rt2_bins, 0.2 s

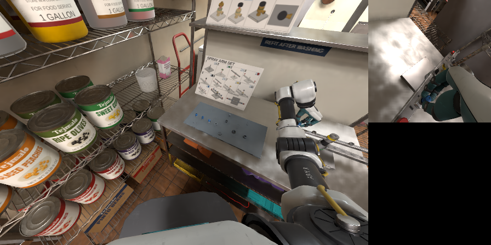R 416 -680 1023, -4 1 -100, -43 -90 1, 4, tips 14 38 124, 25 55 125, 6 57 125, -10 43 56, -22 42 51. Base. Camera 71 -15 1525, 65 -8 -76, -13 -99 0

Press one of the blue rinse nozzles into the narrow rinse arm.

0 129 129 126 119 135 128 255 128 128 128 128 128 128 128 128 128 128 128 128 128 128 128 128 128 128
